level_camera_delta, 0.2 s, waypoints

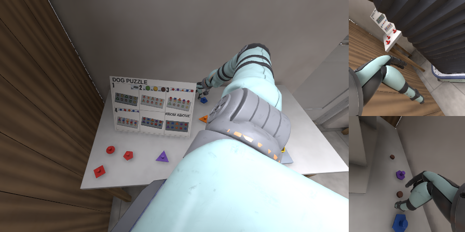R 144 641 644, -1 100 -2, -72 0 69, 31, tips 12 10 105, 13 69 105, 5 37 62. L -241 661 -311, 0 100 0, 5 0 -100, 81, tips 13 10 103, 18 -89 104, 3 -90 105. Base. Head -55 52. Camera 1476, 2 80 60, 100 -2 0

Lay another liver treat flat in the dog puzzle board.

R488519528501518499501t500500500i500500500m500500499 L500500500 B500500500
